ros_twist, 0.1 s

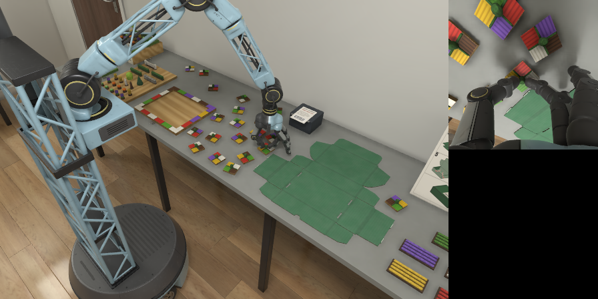R 614 -400 33, -1 0 -100, 63 -78 0, 10, tips 0 -20 174, 30 95 176, 0 13 175, -30 95 176. Base. Camera -286 -1078 999, 51 54 -66, 71 -70 -2

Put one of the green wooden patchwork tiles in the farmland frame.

twist: {linear: {x: -0.001, y: 0.011, z: 0.054}, angular: {x: 0.00, y: 0.00, z: 0.04}}
gripper: {position: 0.000}
thumb: {thumb_x: 0.000, thumb_y: 0.000, thumb_z: 0.000}
index: {index_x: 0.000, index_y: 0.000, index_z: 0.000}
middle: {middle_x: 0.000, middle_y: 0.000, middle_z: 0.000}
ring: {ring_x: 0.000, ring_y: 0.000, ring_z: 0.000}
cmd_vel: {linear: {x: 0.000, y: 0.000}, angular: {z: 0.00}}
